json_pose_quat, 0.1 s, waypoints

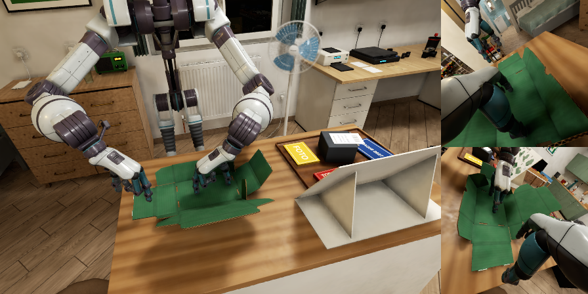R 745 -202 87, -1 -5 -100, 56 83 -4, 65, tips 22 0 153, 21 116 155, 9 54 93. L 721 57 21, 0 -1 -100, -10 100 -1, 67, tips 20 3 153, 21 -115 155, 9 -55 81. Base. Camera 1359 -29 640, -80 16 -57, 23 97 -5
{"right": {"position": [0.745, -0.202, 0.087], "rotation": [0.004, 0.292, 0.956, -0.025], "gripper": 0.065, "thumb": [0.022, 0.000, 0.153], "index": [0.021, 0.116, 0.155], "middle": [0.009, 0.054, 0.093]}, "left": {"position": [0.721, 0.057, 0.021], "rotation": [0.003, 0.050, -0.999, 0.004], "gripper": 0.067, "thumb": [0.020, 0.003, 0.153], "index": [0.021, -0.115, 0.155], "middle": [0.009, -0.055, 0.081]}, "base": [0.000, 0.000, 0.000]}

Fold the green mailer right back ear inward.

{"right": {"position": [0.776, -0.197, 0.094], "rotation": [-0.032, 0.307, 0.950, -0.037], "index": [0.022, 0.115, 0.155]}, "left": {"position": [0.721, 0.058, 0.008], "rotation": [0.005, 0.049, -0.999, 0.010], "gripper": 0.052, "thumb": [0.022, -0.006, 0.154], "index": [0.022, -0.112, 0.156]}, "base": [0.000, 0.000, 0.001]}
